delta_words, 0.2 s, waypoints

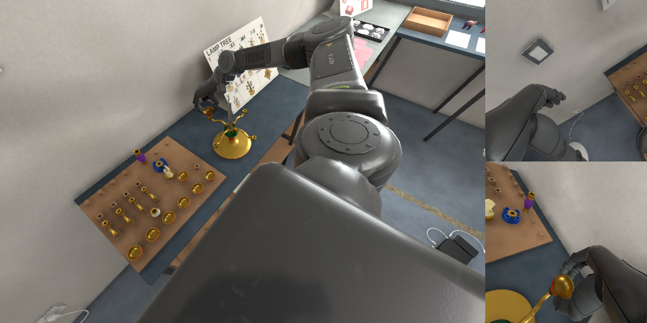R -137 552 601, 0 100 -1, -99 0 13, 34, tips 15 21 124, 24 71 126, 6 71 126, -10 43 56, -22 42 51. L -510 159 -8, 21 97 -15, 79 -26 -56, 96, tips 15 12 123, 21 -106 124, 4 -106 125, -13 -107 122, -28 -104 102. Base. Head -55 57. Camera 700, 0 84 54, 100 0 0

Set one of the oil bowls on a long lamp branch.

R down 4 close 15t502520495i499489498m501491497r500500499l500500500 L right 0 B500500500
